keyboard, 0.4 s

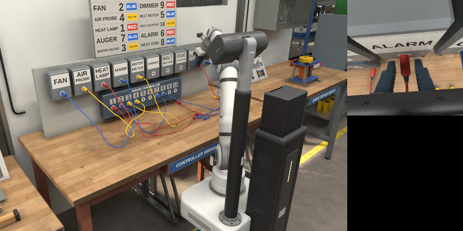R 137 437 1761, -37 83 42, 75 -1 66, 30. Base. Camera 661, 0 40 92, 100 -1 0

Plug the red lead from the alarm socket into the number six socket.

> d7 r12 s15
